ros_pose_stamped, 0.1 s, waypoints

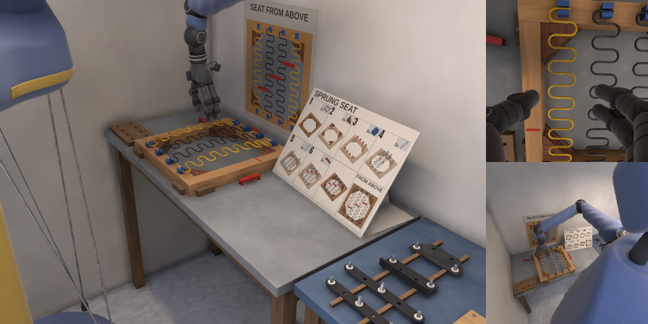R 679 -166 130, 6 -5 -100, -40 -91 3, 74, tips 0 -49 177, 15 47 179, -15 47 178. Base. Camera -541 -1128 696, 75 49 -45, 55 -84 0
pose: {position: {x: 0.6788, y: -0.1664, z: 0.1302}, orientation: {x: 0.978, y: -0.206, z: 0.033, w: 0.021}}
gripper: {position: 0.0737}
thumb: {thumb_x: 0.0000, thumb_y: -0.0491, thumb_z: 0.1768}
index: {index_x: 0.0152, index_y: 0.0471, index_z: 0.1785}
middle: {middle_x: -0.0152, middle_y: 0.0471, middle_z: 0.1784}
base: {forward: 0.0000, left: 0.0000, turn_left: 0.000}

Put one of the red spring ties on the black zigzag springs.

pose: {position: {x: 0.7570, y: -0.2181, z: 0.1301}, orientation: {x: 0.965, y: -0.234, z: 0.102, w: 0.053}}
gripper: {position: 0.0806}
thumb: {thumb_x: 0.0000, thumb_y: -0.0524, thumb_z: 0.1767}
index: {index_x: 0.0152, index_y: 0.0512, index_z: 0.1783}
middle: {middle_x: -0.0152, middle_y: 0.0509, middle_z: 0.1782}
